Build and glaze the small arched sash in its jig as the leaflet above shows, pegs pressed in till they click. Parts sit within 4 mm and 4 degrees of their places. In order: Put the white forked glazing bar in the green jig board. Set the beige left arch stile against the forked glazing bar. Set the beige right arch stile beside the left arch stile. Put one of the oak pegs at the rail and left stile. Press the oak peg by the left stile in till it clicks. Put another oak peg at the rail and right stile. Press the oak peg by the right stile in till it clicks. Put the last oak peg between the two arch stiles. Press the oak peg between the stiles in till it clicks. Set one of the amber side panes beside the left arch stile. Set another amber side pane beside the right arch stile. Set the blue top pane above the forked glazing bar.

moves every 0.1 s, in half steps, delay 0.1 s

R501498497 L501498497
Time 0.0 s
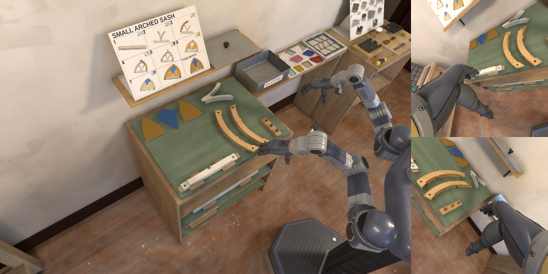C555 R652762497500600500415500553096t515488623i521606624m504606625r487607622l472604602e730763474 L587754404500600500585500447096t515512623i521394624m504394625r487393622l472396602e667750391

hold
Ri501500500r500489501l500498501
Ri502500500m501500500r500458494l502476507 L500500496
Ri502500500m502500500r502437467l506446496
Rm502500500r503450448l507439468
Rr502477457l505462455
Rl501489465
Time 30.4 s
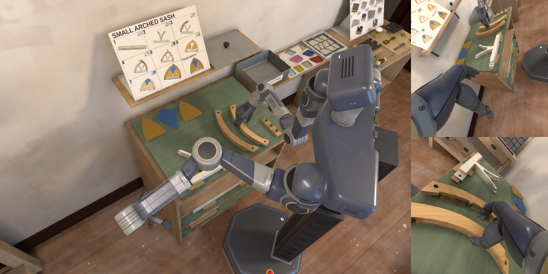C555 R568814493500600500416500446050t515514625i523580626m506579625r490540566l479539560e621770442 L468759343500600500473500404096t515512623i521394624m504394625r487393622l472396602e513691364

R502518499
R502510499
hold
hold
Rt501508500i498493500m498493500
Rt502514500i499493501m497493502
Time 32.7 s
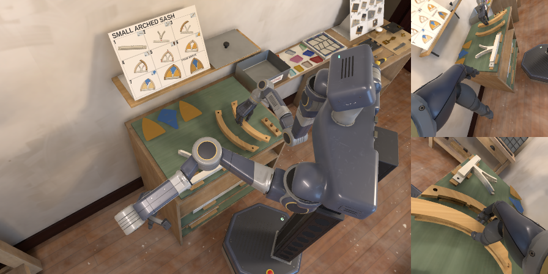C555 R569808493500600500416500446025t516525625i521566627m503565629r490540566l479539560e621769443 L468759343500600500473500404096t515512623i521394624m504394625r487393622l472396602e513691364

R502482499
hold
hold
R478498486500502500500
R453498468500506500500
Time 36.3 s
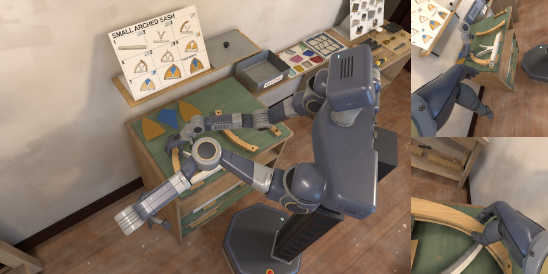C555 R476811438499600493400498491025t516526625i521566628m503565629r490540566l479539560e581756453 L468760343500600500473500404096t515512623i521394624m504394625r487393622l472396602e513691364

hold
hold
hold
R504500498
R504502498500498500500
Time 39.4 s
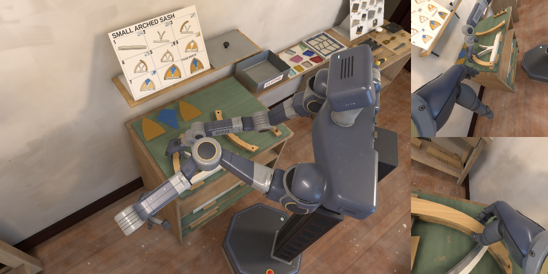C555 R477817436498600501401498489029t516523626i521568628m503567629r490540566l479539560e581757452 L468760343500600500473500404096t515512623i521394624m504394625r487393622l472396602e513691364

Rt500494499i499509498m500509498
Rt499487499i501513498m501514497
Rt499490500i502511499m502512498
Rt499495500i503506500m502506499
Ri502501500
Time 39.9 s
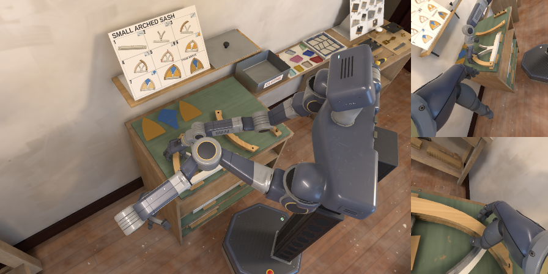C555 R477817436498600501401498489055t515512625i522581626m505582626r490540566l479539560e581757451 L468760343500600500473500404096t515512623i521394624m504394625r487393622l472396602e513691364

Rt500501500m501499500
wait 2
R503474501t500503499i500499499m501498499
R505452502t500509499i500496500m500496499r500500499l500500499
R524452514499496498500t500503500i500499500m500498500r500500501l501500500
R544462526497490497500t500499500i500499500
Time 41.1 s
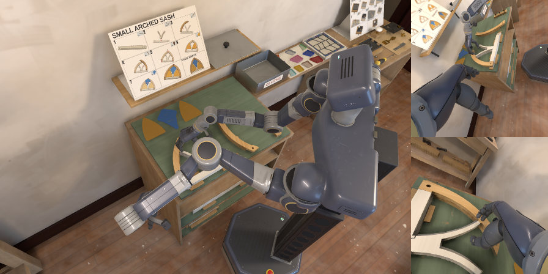C555 R495807448501600495403500474049t515515624i523579625m506579625r490540566l478539560e597763456 L468760343500600500473500404096t515512623i521394624m504394625r487393622l472396602e513691364

R587500553490478493500
R590498554490478493500
R590498554490476493500
R588500555490476493500
R586500556491478495500
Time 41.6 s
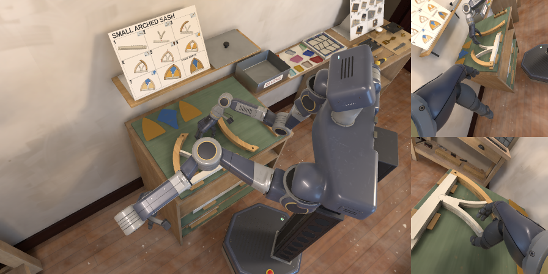C555 R520806462507599487411501454049t515515624i523579625m506579625r490540566l478539560e609766456 L468759343500600500473500404096t515512623i521394624m504394625r487393622l472396602e513691364

R584500552491480495500
R578504548493484494500
R569508542496490495500
R559510535
R547510527499498498500
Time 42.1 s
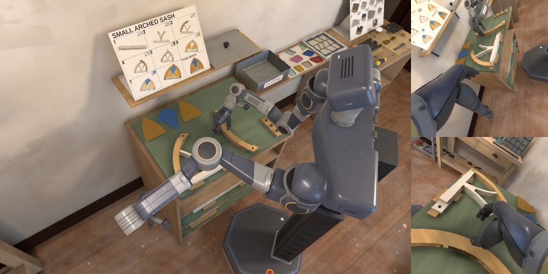C555 R541807475512598483419500441049t515515624i523579625m506579625r490540566l478539560e614766457 L468759343500600500473500404096t515512623i521394624m504394625r487393622l472396602e513691364

R535508520
R520506511
hold
hold
R502498499
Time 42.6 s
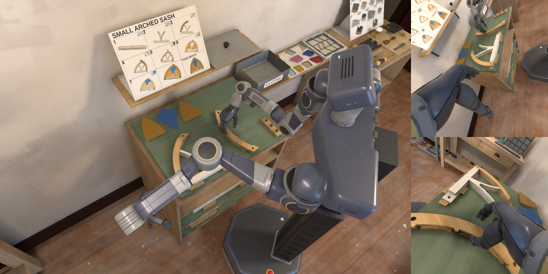C555 R549809480513598482420500440049t515515624i523579625m506579625r490540566l478539560e616767456 L468759343500600500473500404096t515512623i521394624m504394625r487393622l472396602e513691364

hold
hold
R501512497
R501526497
R501528497
R501524497
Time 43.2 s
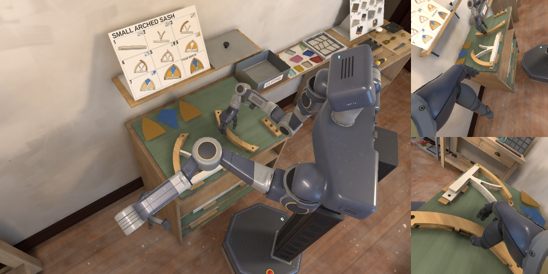C555 R549813480513597482420500440049t515515624i523579625m506579625r490540566l478539560e616767456 L468759343500600500473500404096t515512623i521394624m504394625r487393622l472396602e513691364

R502520499
R502516499
R502510499
hold
hold
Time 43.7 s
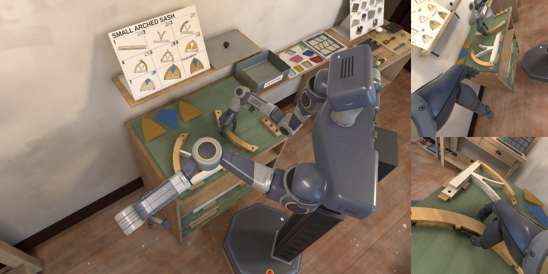C555 R549817480513597482420500440049t515515624i523579625m506579625r490540566l478539560e616767455 L468759343500600500473500404096t515512623i521394624m504394625r487393622l472396602e513691364

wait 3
R499498498
hold
R502498499
hold
hold
Rt501506500i498492500m498493500
Rt502514500i499493501m497493502
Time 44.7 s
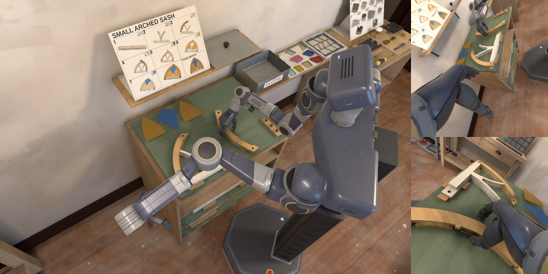C555 R548817480513597482420500440049t515515624i523579625m506579625r490540566l478539560e616767455 L468759343500600500473500404096t515512623i521394624m504394625r487393622l472396602e513691364

Ri499493501m498493502
Ri500493501m499492502
Rt500506500i500493501m500490500
Rt500507500i500493500m500489498
Rt500509499i499493500m501488497
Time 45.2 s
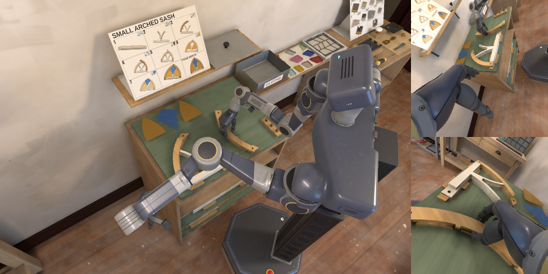C555 R548817479513597482420500440027t517526625i522569627m503568628r490540566l478539560e616767455 L468759343500600500473500404096t515512623i521394624m504394625r487393622l472396602e513691364

Rt500511498i499491499m501488497
Rt500514497
Rt501517496
Rt500517496
hold
R502498499
R502484499
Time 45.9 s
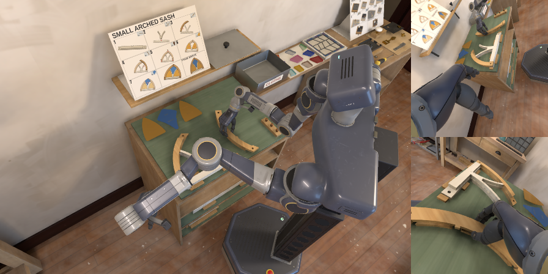C555 R548817479513597482420500440026t516526625i522567628m504566629r490540566l478539560e616767456 L468759343500600500473500404096t515512623i521394624m504394625r487393622l472396602e513691364

R504466498
R503456501
R502454499
R502460499
R502468499
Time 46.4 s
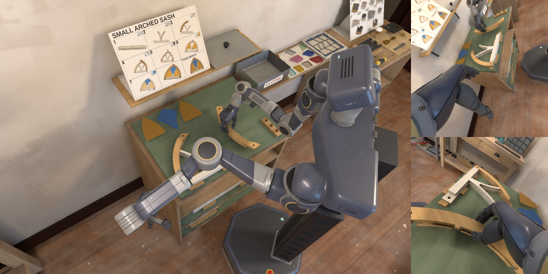C555 R549808480513598482420500440026t516526626i522567628m504566629r490540566l478539560e616767456 L468759343500600500473500404096t515512623i521394624m504394625r487393622l472396602e513691364

R502482499
hold
hold
hold
hold
R498496496500510500500
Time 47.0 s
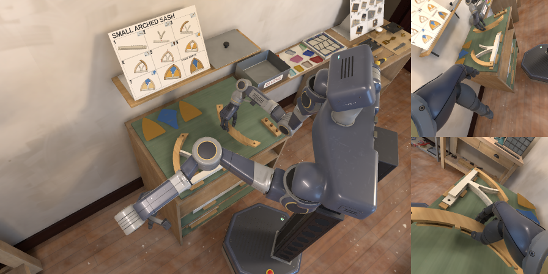C555 R549805480513597482420500440026t516526626i522567628m504566629r490540566l478539560e616766456 L468759343500600500473500404096t515512623i521394624m504394625r487393622l472396602e513691364

R494496496500522500500
R494498496500530500500
R493496494500534500500
R490496493500536500500
R490496493501536502500
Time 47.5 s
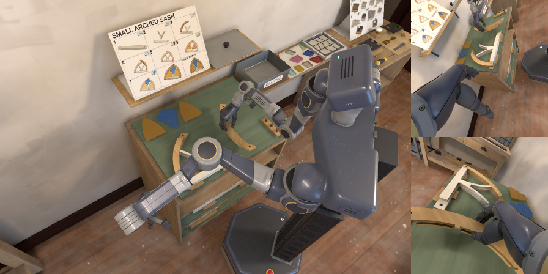C555 R547805479510597479409500458026t516526626i522567628m504566629r490540566l478539560e618768450 L468759343500600500473500404096t515512623i521394624m504394625r487393622l472396602e513691364

R491496495501536502500
R491496495500538500500
R490498493500536500500
R490498493500536500500
R492496492502536499500
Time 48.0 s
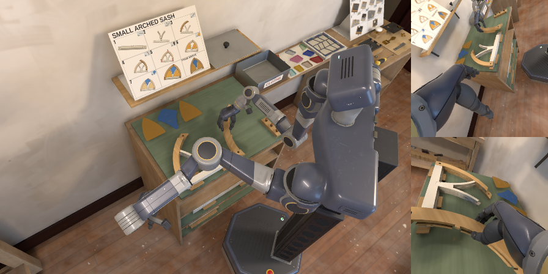C555 R543804477501597477400500492026t516526626i522567628m504566629r490540566l478539560e620770440 L468759343500600500473500404096t515512623i521394624m504394625r487393622l472396602e513691364

R492496492502536499500
R490498493500536500500
R491498495500536500500
R491496495500536500500
R490496493501536502500
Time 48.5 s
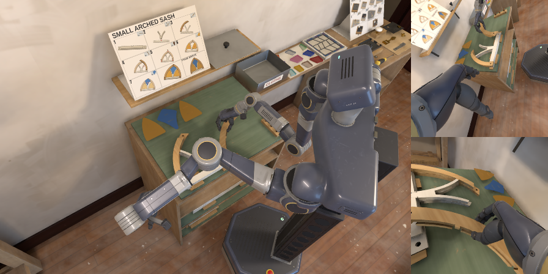C555 R540804476494597478404500527026t516526626i522567628m504566629r490540566l478539560e623770430 L468759343500600500473500404096t515512623i521394624m504394625r487393622l472396602e513691364

R492496492501536502500
R492498492500536500500
R490498493500538500500
R490498493500538500500
R490498493500536500500e503496488
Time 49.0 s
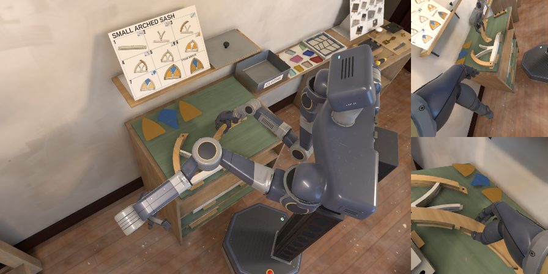C555 R537803474486597482419500559026t516526626i522567628m504566629r490540566l478539560e626769423 L468759343500600500473500404096t515512623i521394624m504394625r487393622l472396602e513691364

R490498493500536500500e501498493
R493498494500536500500
R491500491500536500500
R490500493500538500500
R491498495501538502500
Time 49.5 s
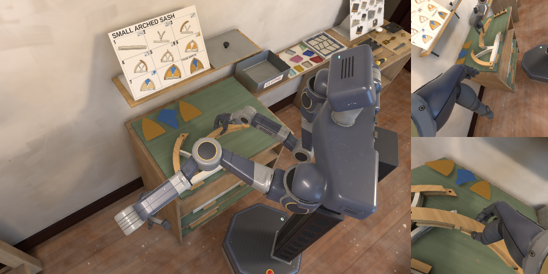C555 R533803473481597488444500583026t516526626i522567628m504566629r490540566l478539560e627769422 L468760343500600500473500404096t515512623i521394624m504394625r487393622l472396602e513691364

R491498495499536503500
R490500493498536501500
R490500493500538500500
R490498493500538500500
R490498493498536501500
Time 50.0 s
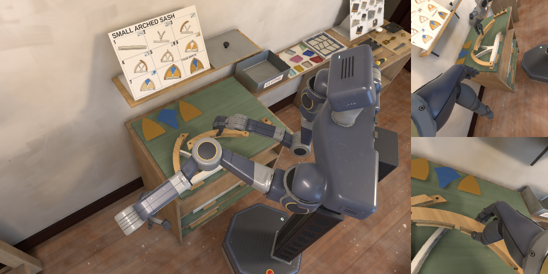C555 R530804471477597496477499597026t516526626i522567628m504566629r490540566l478539560e625770432 L468759343500600500473500404096t515512623i521394624m504394625r487393622l472396602e513691364

R490500493498536501500
R490500493498538501500
R490498493498538501500
R490496493500536500500
R490498493500536500500
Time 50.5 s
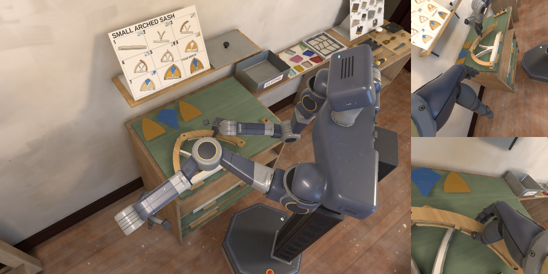C555 R527804470476597503512500599026t516526626i522567628m504566629r490540566l478539560e613768448 L468759343500600500473500404096t515512623i521394624m504394625r487393622l472396602e513691364

R490502493498534501500
R491506495498532501500
R496518495500520500500
R499528498500508500500
R502520499
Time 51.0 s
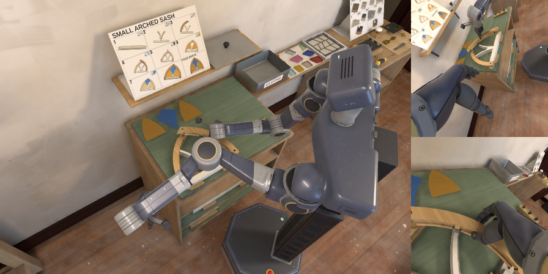C555 R524806468478597510540499592026t516526626i522567628m504566629r490540566l478539560e600765453 L468760343500600500473500404096t515512623i521394624m504394625r487393622l472396602e513691364

R504506498498500501500
hold
hold
hold
R503498503498500495500
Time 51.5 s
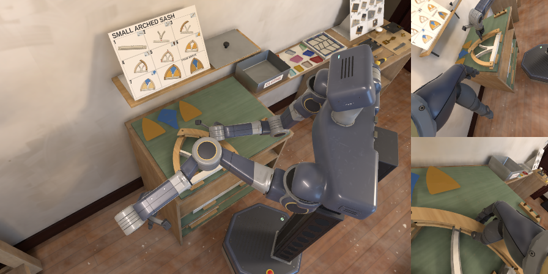C555 R524809468478597510541500591026t516526626i522567628m504566629r490540566l478539560e601765452 L468759343500600500473500404096t515512623i521394624m504394625r487393622l472396602e513691364

R504498505495500489500
R502502504494500487500
R499504503494500492500
R498508501496500495500
R496508502498498496500
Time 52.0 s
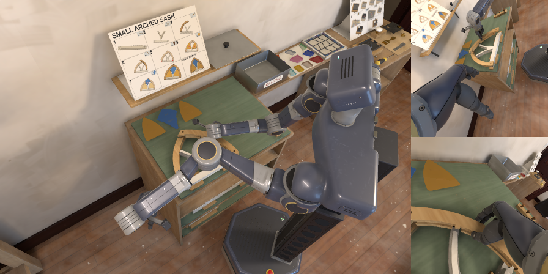C555 R524810469486599506541500591026t516526626i522567628m504566629r490540566l478539560e597764453 L468760343500600500473500404096t515512623i521394624m504394625r487393622l472396602e513691364

hold
R500498500500500500500
hold
hold
hold
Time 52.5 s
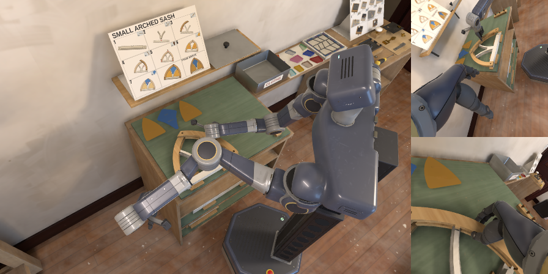C555 R523811469488599505541500591026t516526626i522567628m504566629r490540566l478539560e596763454 L468759343500600500473500404096t515512623i521394624m504394625r487393622l472396602e513691364

R503500501
R503502501498500501500
R503502501e495496509
R502502499
R503502501
R502502499
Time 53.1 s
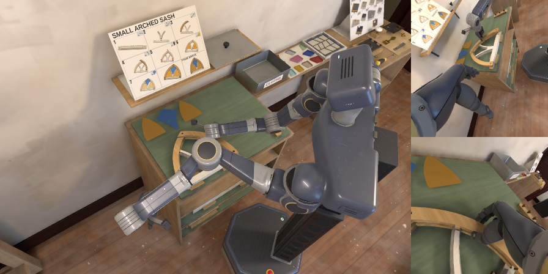C555 R523812469488599504541501591026t516526626i522567628m504566629r490540566l478539560e596763455 L468760343500600500473500404096t515512623i521394624m504394625r487393622l472396602e513691364

hold
R504500500
R506502499
R506504499501500502500
R504506498502500505500
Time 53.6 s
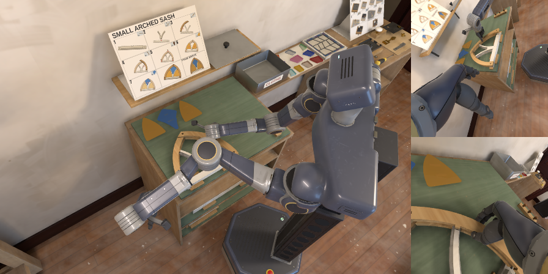C555 R524813469487599505541501591026t516526626i522567628m504566629r490540566l478539560e596763454 L468760343500600500473500404096t515512623i521394624m504394625r487393622l472396602e513691364

R504508498503500507500
R505508498503500507500
R505508498503500507500
R504508498503500507500
R501506497502502505500
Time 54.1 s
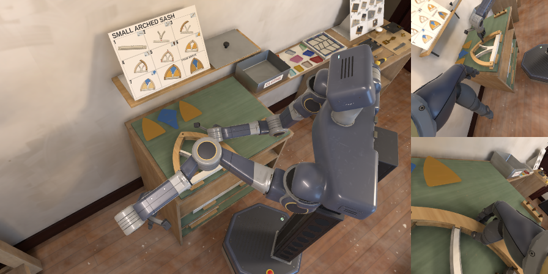C555 R524816468481598507541501591026t516526626i522567628m504566629r490540566l478539560e599765453 L468759343500600500473500404096t515512623i521394624m504394625r487393622l472396602e513691364

R503504497
R504504498501500502500
hold
hold
R503500501
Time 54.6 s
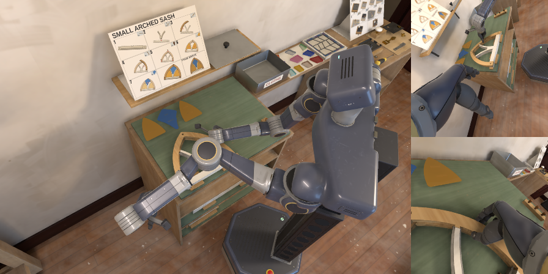C555 R524817468479597509541500591026t516526626i522567628m504566629r490540566l478539560e601765452 L468760343500600500473500404096t515512623i521394624m504394625r487393622l472396602e513691364

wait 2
Rt499502499i500496499m500495498
Rt499500500i500499500m500499500
Rt500499500i500502500m500502500
Rt500499500i499504500m500504500
Rt500498500i499505500m500504500
Rt500494499i499509499m500507499
Rt499488499i501512498m501512498
Ri502511498m502512497
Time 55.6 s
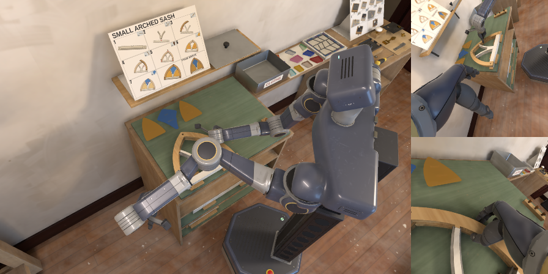C555 R524817468479597509541501591039t516519625i521574627m503573628r490540566l478539560e600765452 L468760343500600500473500404096t515512623i521394624m504394625r487393622l472396602e513691364

Rt499495499i502506498m502507498
Ri502501500m502502499
Rt500501500i501499500
hold
hold
Rm500499500
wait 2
R502474499t500508500i500492500m500492500
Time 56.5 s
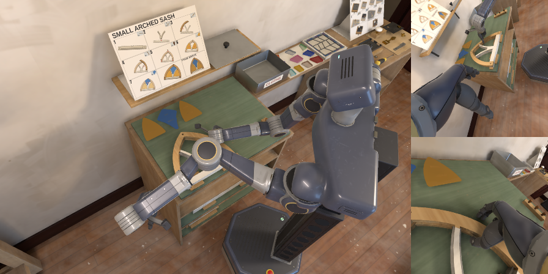C555 R524817468479597509541501591054t515513625i524581626m506581626r490540566l478539560e600765452 L468759343500600500473500404096t515512623i521394624m504394625r487393622l472396602e513691364

R504450500500498500500t500512500i500488500m500488500
R517452508499490498500t500512500i500488500m500488500
R530466513501480497500t500504499i500497499m500497499r500500499l501500499
R541480519503470497500t501516496i499492498m500492497r500500497l501500498
R548492520503466497500t500502499i500498499m500498499r500500499l501500500
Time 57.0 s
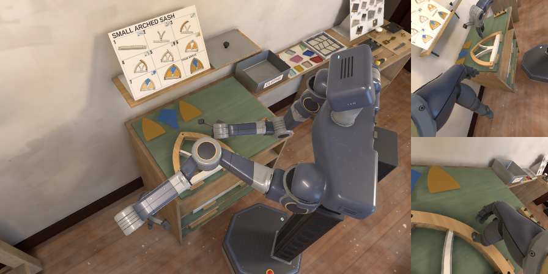C555 R528807470480598507531500595030t515525624i524569625m506569625r490540566l479539560e606766451 L468760343500600500473500404096t515512623i521394624m504394625r487393622l472396602e513691364

R551498521503464497500t501512497i499492499m500493498r500500499l500500499
R548498520505462496500t499494502i501502501m500502502r500500501l500500501
R548498520505462496500t500503500i500499500m500499500r500501500l500500499
R548498520503464497500t499493502i501504501m500504502r500500501l500500501
R549498522505464496500m500502501
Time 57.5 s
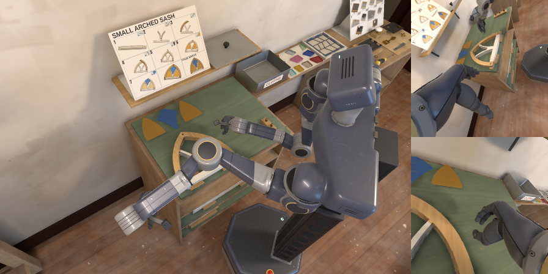C555 R541807476482598502496497600019t515531623i523565625m506565624r490540565l479539559e626770429 L468759343500600500473500404096t515512623i521394624m504394625r487393622l472396602e513691364

R550500524505464496500
R552500523502464495500
R552498523504462494500
R551498521505462496500
R551500521503464497500
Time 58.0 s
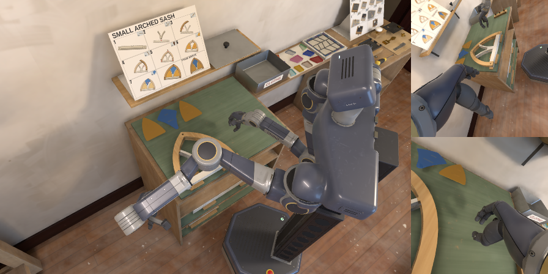C555 R555806482487599499462495592026t515527624i524567625m506567626r490540566l479539560e632765408 L468759343500600500473500404096t515512623i521394624m504394625r487393622l472396602e513691364

R549500522502464495500
R549498522504462494500
R549498522505462496500
R549498522503462497500
R549498522502462495500
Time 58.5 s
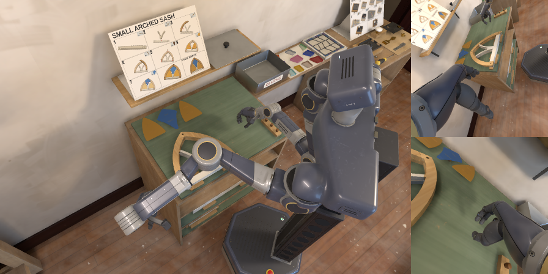C555 R569806488491600499432495573026t515527624i524567625m506567626r490540566l479539560e634763406 L468759343500600500473500404096t515512623i521394624m504394625r487393622l472396602e513691364

R549498522502462495500
R549498522503464497500
R548498520503464497500
R548498520502462495500
R551498521502462495500
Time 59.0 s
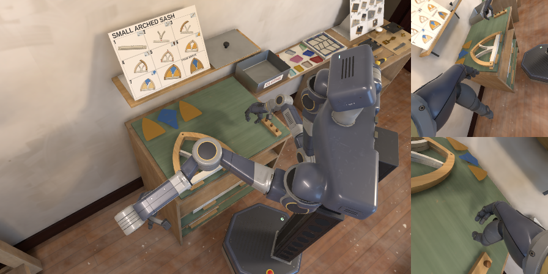C555 R582806494496600499411497545026t515527624i524567625m506567626r490540566l479539560e630766412 L468759343500600500473500404096t515512623i521394624m504394625r487393622l472396602e513691364

R554500524502464495500
R558504527502466495500
R562510527501476497500
R562514525501488497500
R553514520
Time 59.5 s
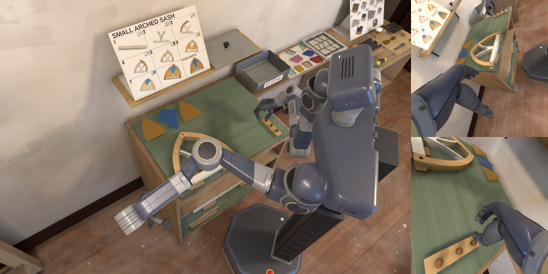C555 R597807501499600500402499518026t515527624i524567625m506567626r490540566l479539560e621770424 L468759343500600500473500404096t515512623i521394624m504394625r487393622l472396602e513691364

R540512517
R522506510
hold
R502500499
hold
hold
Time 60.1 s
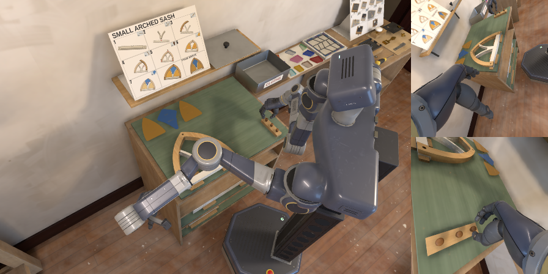C555 R604809504500600500402500518026t515527624i524567625m506567626r490540566l479539560e618770430 L468759343500600500473500404096t515512623i521394624m504394625r487393622l472396602e513691364

R504512500
R505526502
R503528501
R502522499
hold
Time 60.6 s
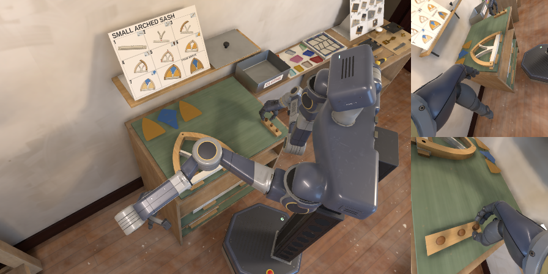C555 R605814504500600500402500518026t515527624i524567625m506567626r490540566l479539560e618770430 L468759343500600500473500404096t515512623i521394624m504394625r487393622l472396602e513691364

R502502499
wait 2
Rt500505500i500496500m500495500
Ri500495500
Rt500505500i500495500m500494500
Rt500504500i500495500m500494500
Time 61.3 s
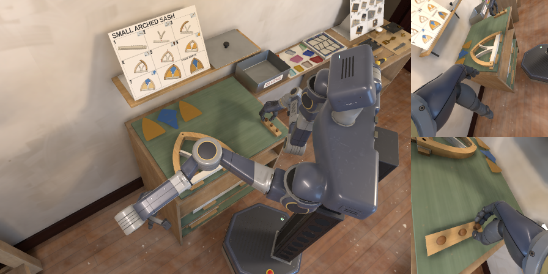C555 R605815504500600500402500518019t515530624i524564625m506564626r490540566l479539560e618770429 L468759343500600500473500404096t515512623i521394624m504394625r487393622l472396602e513691364

Rt500504500i500495500m500494500
Rt500504500i500495500m500494500
Rt500499500i500495500m500499499
Ri500494500
Rt500505498i499499499m500496498
